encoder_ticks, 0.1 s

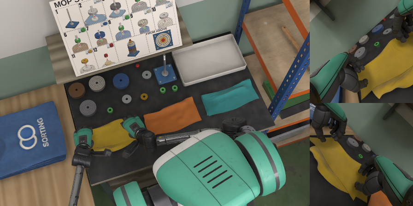R joints 39 12 -80 89 -10 -64 73, 446 105 41, 24 6 -97, 94 24 25, 26, tips 15 26 124, 21 68 125, 4 67 125, -12 68 121, -28 70 109. L joints 2 53 -27 102 28 -29 25, 479 271 42, 23 -7 -97, -94 24 -24, 26, tips 15 -26 124, 21 -67 125, 4 -67 125, -13 -68 122, -28 -70 109. Torso joints 358. Base. Camera -193 180 1709, 39 -13 -91, -39 -92 -4
2486,2185,1139,3062,1931,1314,2883,26,15,26,124,21,68,125,4,67,125,-12,68,121,-28,70,109,2075,2651,1743,3213,2367,1722,2333,26,15,-26,124,21,-67,125,4,-67,125,-13,-68,122,-28,-70,109,358,0,0,2048

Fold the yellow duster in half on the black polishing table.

2474,2180,1134,3039,1912,1332,2897,27,15,26,124,21,68,126,4,67,125,-12,68,121,-28,70,109,2072,2626,1736,3193,2345,1733,2330,26,15,-26,124,21,-67,125,4,-67,125,-13,-68,122,-28,-69,109,358,0,0,2048
